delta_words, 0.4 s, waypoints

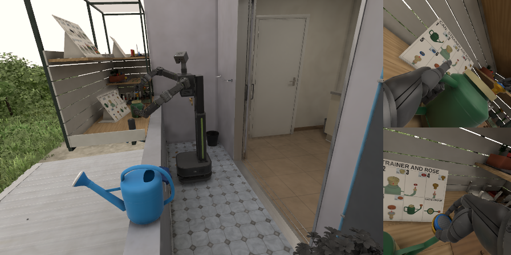R -645 353 2259, -21 89 -41, -89 0 46, 23, tips 13 14 105, 13 63 105, 6 37 57, -8 35 51, -18 34 46. L -594 495 1999, -10 -1 100, 100 1 10, 0, tips 57 -79 67, 19 -36 49, 4 -35 44, -10 -35 44, -24 -39 53. Base. Camera 594, -2 34 94, 100 5 0

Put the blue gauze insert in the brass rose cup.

R left 1 down 1 away 1 cw 1 open 3t500497500i500502500m500500501r500499501l500499500 L down 1 tipright 1t497498500i500498498m500497499r500499498l500500498 B500500500
